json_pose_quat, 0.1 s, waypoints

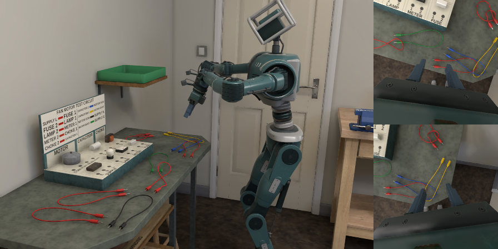R 458 -170 228, 42 5 -91, 14 -99 0, 50. L 460 166 230, 41 -3 -91, -18 -98 -5, 50. Base. Camera 363 2041 701, 5 -96 -27, -100 -6 1
{"right": {"position": [0.458, -0.170, 0.228], "rotation": [0.012, -0.974, -0.067, -0.214], "gripper": 0.050}, "left": {"position": [0.460, 0.166, 0.230], "rotation": [0.005, -0.973, 0.092, -0.212], "gripper": 0.050}, "base": [0.000, 0.000, 0.000]}

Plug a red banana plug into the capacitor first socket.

{"right": {"position": [0.458, -0.171, 0.228], "rotation": [0.018, -0.974, -0.072, -0.216]}, "left": {"position": [0.461, 0.162, 0.224], "rotation": [0.039, -0.971, 0.134, -0.196]}, "base": [0.000, 0.000, 0.001]}
